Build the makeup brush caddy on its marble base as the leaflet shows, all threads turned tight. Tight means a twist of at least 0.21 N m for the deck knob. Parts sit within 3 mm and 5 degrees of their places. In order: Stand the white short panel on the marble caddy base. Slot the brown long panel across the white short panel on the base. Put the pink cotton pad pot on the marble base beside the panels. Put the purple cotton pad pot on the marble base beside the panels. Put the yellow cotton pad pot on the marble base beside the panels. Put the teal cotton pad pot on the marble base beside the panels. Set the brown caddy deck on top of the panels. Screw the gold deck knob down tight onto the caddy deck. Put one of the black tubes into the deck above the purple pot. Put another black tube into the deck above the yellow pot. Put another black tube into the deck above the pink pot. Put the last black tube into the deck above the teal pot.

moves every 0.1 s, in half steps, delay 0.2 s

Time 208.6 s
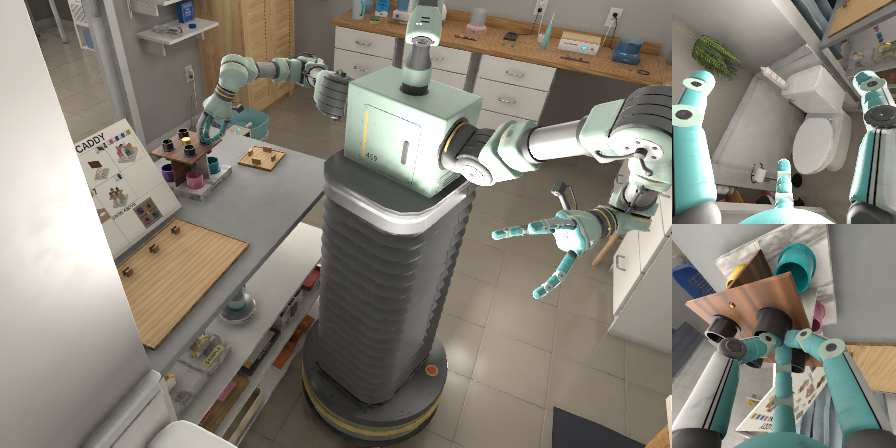C538 R404682584456589487533502406001t500491647i507504646m492504646e484643634 L595641416407521468475529592142t500582647i571459647m429459647e620571410

hold
hold
Rt500508496i496494497m503495498
R502496501t500503499i499498499m501498499
R502494501t500499500i501500500m499500500
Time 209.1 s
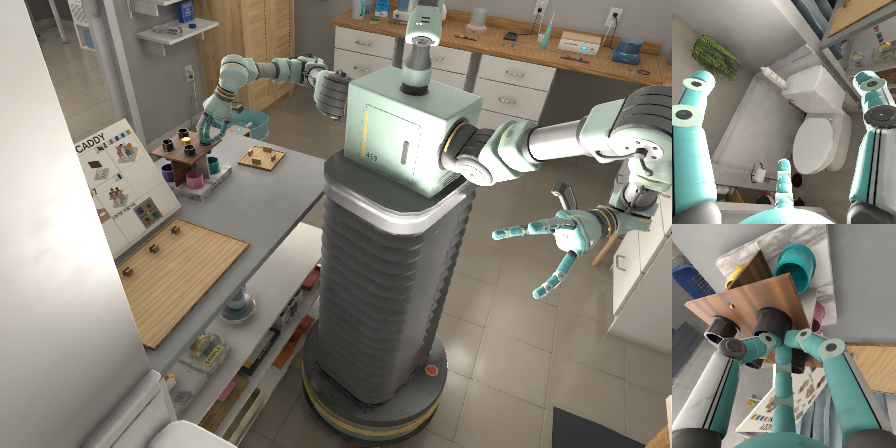C538 R404682584456589487533502406002t500491647i507504646m492504646e484643634 L595641416407521468475529592142t500582647i571459647m429459647e620571410

Rt500498500i502501500m498501500
R502492501t500497500i503502500m497502500
R502486501t500496500i504502500m496502500
R502470501t500496499i504502500m496502500e492496498
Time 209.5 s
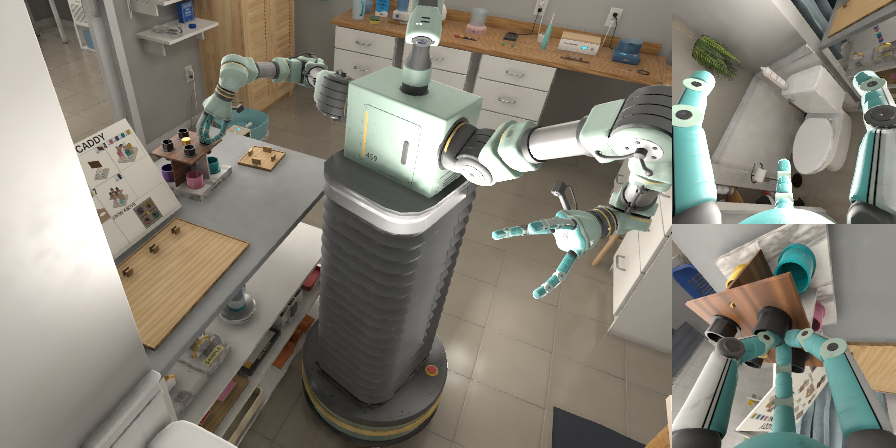C538 R404682584456589487533502406006t500488647i509505646m491505647e484643634 L595641416407521468475529592142t500582647i571459647m429459647e620571410

R502452501i503502500m497502500e487488498
R500442500e487480500
R500444500
R502460501
